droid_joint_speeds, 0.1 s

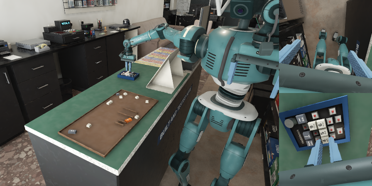R joints 84 122 -117 55 -68 66 -93, -29 -772 905, -1 0 -100, 37 -93 0, 16. L joints 127 45 -93 120 125 -97 77, 320 148 1202, 0 0 -100, 0 -100 0, 110. Torso joints 445. Base. Camera 911 250 1440, -64 -61 -48, -70 72 2

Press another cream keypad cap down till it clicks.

[-0.01, 0.00, 0.01, 0.01, 0.00, 0.00, 0.00, 0.94, 0.00, 0.00, 0.00, 0.00, 0.00, 0.00, 0.00, 0.00, 0.000, 0.000, 0.000, 0.00]
